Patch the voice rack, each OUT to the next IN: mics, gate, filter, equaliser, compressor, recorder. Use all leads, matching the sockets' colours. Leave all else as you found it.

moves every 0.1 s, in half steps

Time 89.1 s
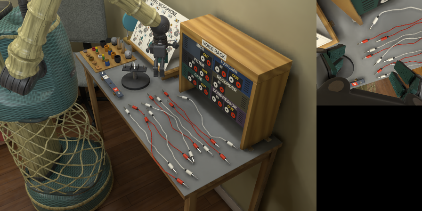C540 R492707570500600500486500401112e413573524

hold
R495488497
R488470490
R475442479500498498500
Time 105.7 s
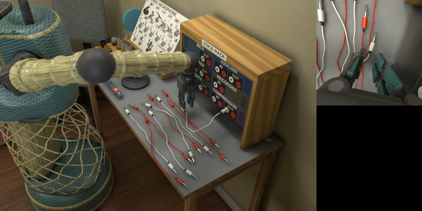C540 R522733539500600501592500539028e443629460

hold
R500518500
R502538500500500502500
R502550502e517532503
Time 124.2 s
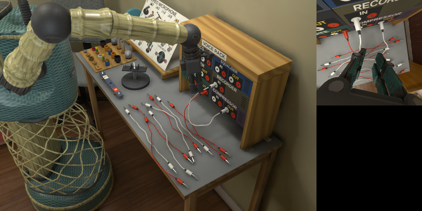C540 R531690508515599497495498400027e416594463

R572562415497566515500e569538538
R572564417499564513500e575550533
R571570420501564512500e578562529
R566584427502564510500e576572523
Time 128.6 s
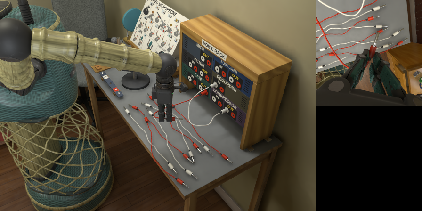C540 R497702480501600497493497400013e394596442

R479460615502452502500e507486521
R499470619503452503500e531492530
R515480619502454502500e551496538
R530488620504456501500e563500546
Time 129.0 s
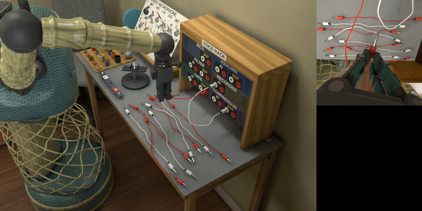C540 R495695505501600498527498404013e399593449

R538492621504458501500e570504553
R542494622502468502500e573504564
R546496623502478500500e573502575
R552498612502488500500e571506575
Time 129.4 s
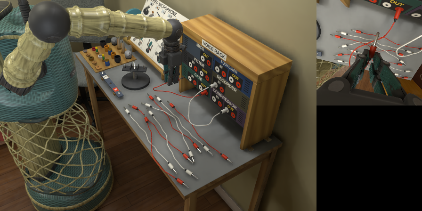C540 R505693533500600499551499414013e415593463

R555500595e566508570
R548504563
R534506534
R517504513
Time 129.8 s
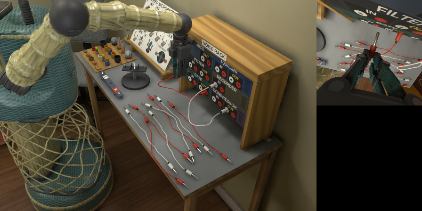C540 R514694545500600500551500414013e425595475

hold
hold
hold
hold
R506500507
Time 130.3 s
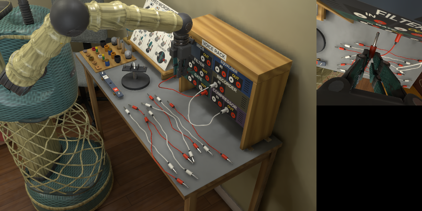C540 R514694545500600500551500414013e426595475

R511500512502498498500
R513500514
R512500510
R514504509
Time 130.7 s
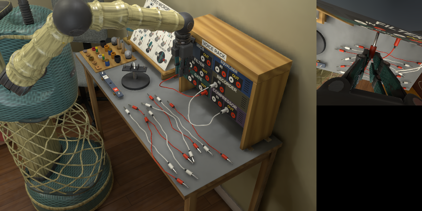C540 R517694547501600501552500415013e428596477

R515510511
R512506510
R512498508
hold
